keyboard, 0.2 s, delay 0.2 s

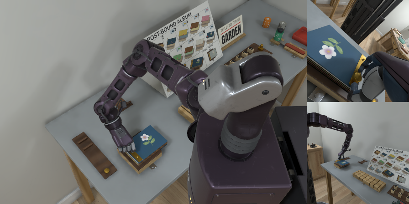R -104 1036 640, 0 100 0, 66 0 -75, 16, tips 14 19 91, 14 59 92, 5 36 62, -8 33 55, -18 33 50. Base. Camera 1895, 0 77 64, 100 0 0

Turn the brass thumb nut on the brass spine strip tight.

> q13 x7 thumb 0 5 0 index 1 -6 0
